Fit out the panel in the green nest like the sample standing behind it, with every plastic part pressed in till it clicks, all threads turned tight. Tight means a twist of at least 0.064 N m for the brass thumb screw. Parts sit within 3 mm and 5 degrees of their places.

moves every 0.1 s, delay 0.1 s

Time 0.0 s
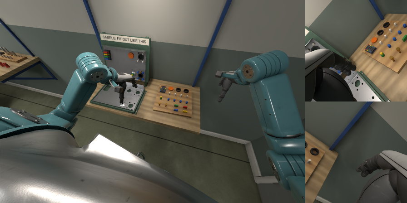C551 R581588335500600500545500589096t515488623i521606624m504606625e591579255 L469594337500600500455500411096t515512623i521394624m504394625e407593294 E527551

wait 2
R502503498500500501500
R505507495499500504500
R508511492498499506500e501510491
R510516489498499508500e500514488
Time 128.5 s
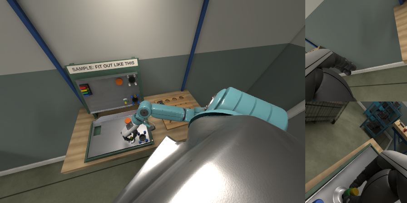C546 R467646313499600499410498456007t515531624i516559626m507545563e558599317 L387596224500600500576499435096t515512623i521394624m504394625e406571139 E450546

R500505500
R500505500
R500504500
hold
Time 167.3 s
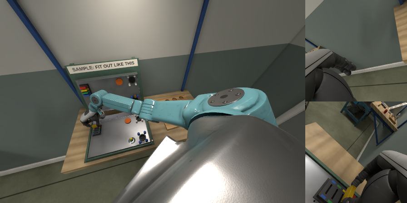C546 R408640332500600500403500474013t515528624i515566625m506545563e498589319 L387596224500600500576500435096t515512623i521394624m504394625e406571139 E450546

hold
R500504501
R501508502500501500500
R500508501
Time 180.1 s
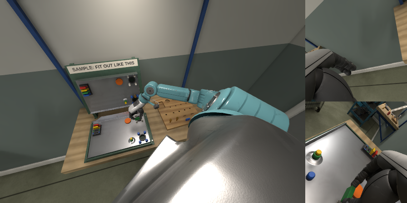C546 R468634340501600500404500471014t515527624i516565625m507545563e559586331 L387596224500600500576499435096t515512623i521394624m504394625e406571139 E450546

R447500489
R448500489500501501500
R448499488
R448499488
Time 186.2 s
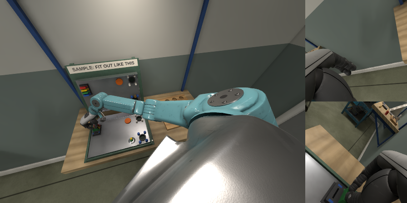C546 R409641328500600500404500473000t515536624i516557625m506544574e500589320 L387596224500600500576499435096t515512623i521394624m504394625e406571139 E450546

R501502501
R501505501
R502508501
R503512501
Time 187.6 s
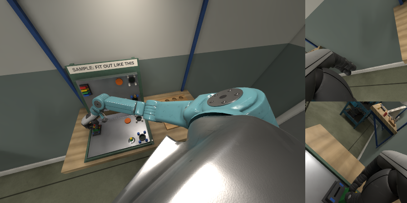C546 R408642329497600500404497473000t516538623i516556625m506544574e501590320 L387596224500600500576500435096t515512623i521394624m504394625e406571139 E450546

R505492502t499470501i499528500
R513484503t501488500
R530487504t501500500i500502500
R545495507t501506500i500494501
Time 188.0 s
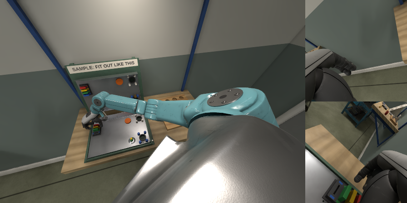C546 R413638329500600500404500473037t515512624i515584625m506544575e508592323 L387596224500600500576499435096t515512623i521394624m504394625e406571139 E450546

R552500508i500493501
R552501509
R551501508500499500500i500498500
R551500508
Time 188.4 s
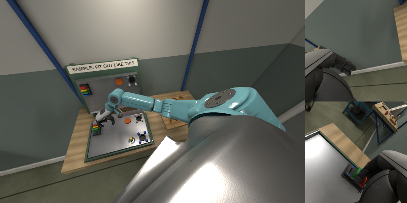C546 R432638332500600500404500473028t515518624i515577626m506544574e525595327 L387596224500600500576499435096t515512623i521394624m504394625e406571139 E450546

R552500508499499499500
R552501509
R551501509
R551500508
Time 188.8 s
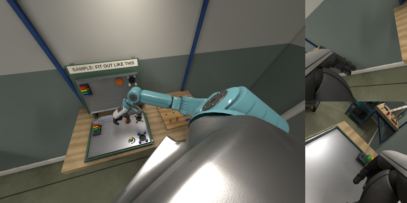C546 R455638336500600500404500472027t515518624i515576626m506544574e547592329 L387596224500600500576499435096t515512623i521394624m504394625e406571139 E450546

R551500508500499500500
R551501508
R551501509
R552500509
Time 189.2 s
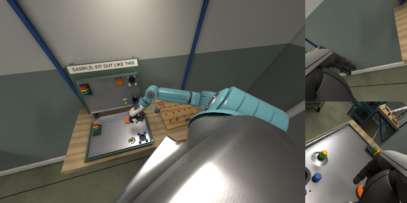C546 R480638339499600500404499471027t515518624i515576626m506544574e573579329 L387596224501600500576499435096t515512623i521394624m504394625e406571139 E450546

R552500508
R551501508
R544501507500499499500
R537501505e519483489
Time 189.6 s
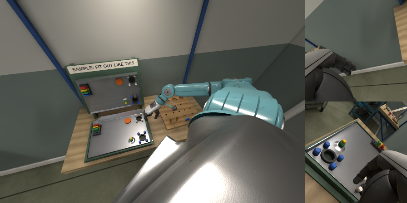C546 R499638343499600500404499471027t515518624i515576626m506544574e584564329 L387596224500600500576500435096t515512623i521394624m504394625e406571139 E450546

R537501505e523509473
R545501507
R551500508
R552500508500499499500e518516463
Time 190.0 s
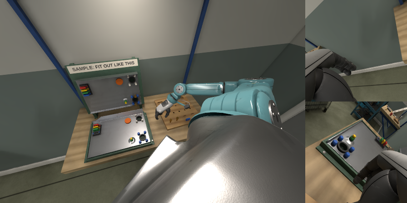C546 R516638346499600500404500471027t515518624i515576626m506544574e594563320 L387596224501600500576499435096t515512623i521394624m504394625e406571139 E450546

R552501509e512521464
R552501509e508518469
R552501508e505514475
R552501508e503510481
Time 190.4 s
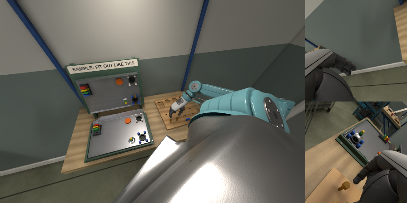C546 R539637349499600501405500470027t515518624i515576626m506544574e600570304 L387596224500600500576500435096t515512623i521394624m504394625e406571139 E450546

R548503507499499499500
R534510505
R519515503
R508511502
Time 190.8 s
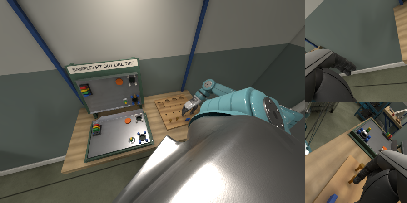C546 R558639352499600500405499469027t515518624i515576626m506544574e601573299 L387596224500600500576500435096t515512623i521394624m504394625e406571139 E450546

hold
hold
R500501499i500499500
R501510495t500505500i500494500
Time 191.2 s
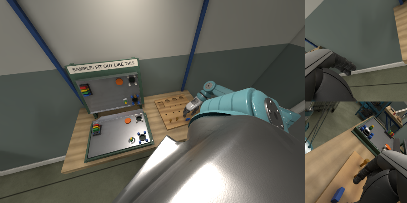C546 R560642353500600500405500469027t515518624i515576626m506544574e600573299 L387596224500600500576499435096t515512623i521394624m504394625e406571139 E450546

R501518492500499500500
R501516495t500505500i500494500
R501510498t500504500i500494500
R500505500t500504500i500494500
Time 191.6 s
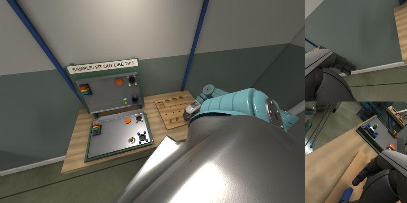C546 R561648350500600500405500468019t515523625i515570626m506544574e599576298 L387596224500600500576499435096t515512623i521394624m504394625e406571139 E450546

R500502500t500504500i500494500
Rt499502500
Rt500505499i501494498m500500499
Rt501510498i502490497m500500497
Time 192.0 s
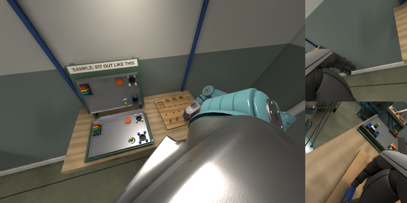C546 R561649350500600500405500468015t515525625i515566626m506544574e599576298 L387596224500600500576500435096t515512623i521394624m504394625e406571139 E450546

R500499500t501514496i502487496
R500492500m500500497
R500483500t501514496i501486496m500500497
R497472499i502486496m500500497
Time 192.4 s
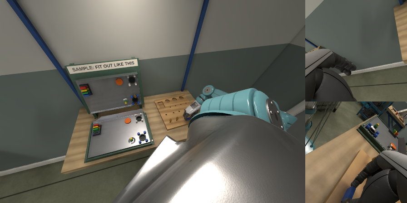C546 R561646350500600500405500468013t515526624i515565625m506544571e600575298 L387596224500600500576499435096t515512623i521394624m504394625e406571139 E450546

R491465498m500500497e504497493
R475473496e500503496
R458486493t501513497m500500497
R449495492500501500500
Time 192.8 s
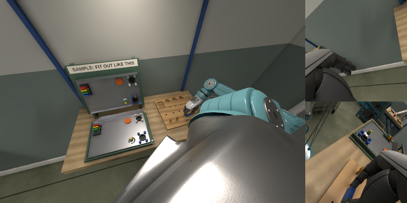C546 R553634349500600500405500468013t515526624i516565625m506544568e601574297 L387596224500600500576500435096t515512623i521394624m504394625e406571139 E450546

R446499491m500500497
R446500490
R447500490m500501498
R447500491500501501500
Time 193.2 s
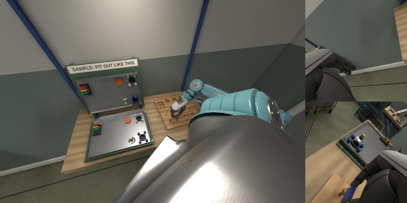C546 R533634345501600500405501469013t515526624i516565625m507544565e598576301 L387596224500600500576499435096t515512623i521394624m504394625e406571139 E450546

R447500491
R446500491
R446500491
R446500491500501501500
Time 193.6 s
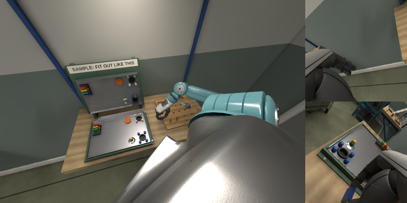C546 R510634341501600500405501470014t515526624i516565625m507545563e590578313 L387596224500600500576499435096t515512623i521394624m504394625e406571139 E450546

R447500491
R447500491
R446500491
R446500491500501501500
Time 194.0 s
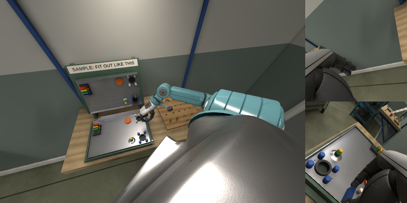C546 R487634337501600500404501471014t515526624i516565625m507545563e576585322 L387596224500600500576499435096t515512623i521394624m504394625e406571139 E450546

R446500491
R446500491
R447500491
R447500490e447514496
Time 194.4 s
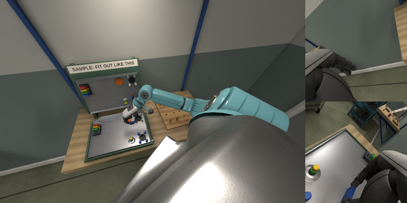C546 R464634333500600500404500471014t515526624i516565625m507545563e554594325 L387596224500600500576500435096t515512623i521394624m504394625e406571139 E450546

R447500490500501500500t502514497m500500499
R447499490
R447499491
R447500491501501501500
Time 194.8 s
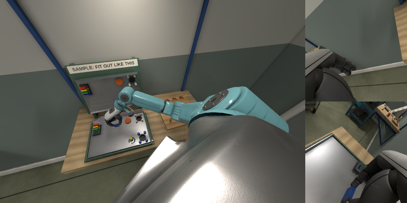C546 R438634329501600499404501472014t516526624i516565625m507545563e525598323 L387596224500600500576499435096t515512623i521394624m504394625e406571139 E450546

R447500491
R448500491
R452503491
R469512494e473490492
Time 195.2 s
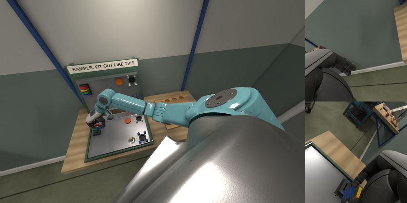C546 R418634325501600500404501473014t516526624i516565625m507545563e509595320 L387596224500600500576500435096t515512623i521394624m504394625e406571139 E450546

R488520498500501501500
R499515501
R501506500
hold
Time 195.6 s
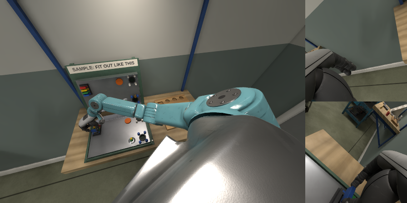C546 R409640324500600500404500473014t516526624i516565625m507545563e501593317 L387596224500600500576499435096t515512623i521394624m504394625e406571139 E450546

hold
R500503501
R500506502500499500500
R500507501
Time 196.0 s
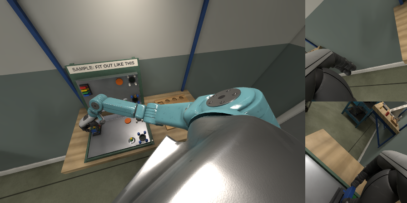C546 R410641324500600500404500473014t516526624i516565625m507545563e501593317 L387596224500600500576499435096t515512623i521394624m504394625e406571139 E450546

R500506501
R500505500
hold
hold
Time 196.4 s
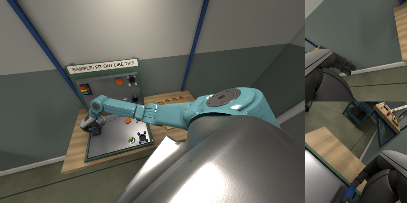C546 R409643324500600500404500473014t516526624i516565625m507545563e501593317 L387596224500600500576499435096t515512623i521394624m504394625e406571139 E450546

R500502500t502517496i502483495
R501503500t503526491i504475490m500500501
R501505500t503530489i505471488
R501508501t503530489
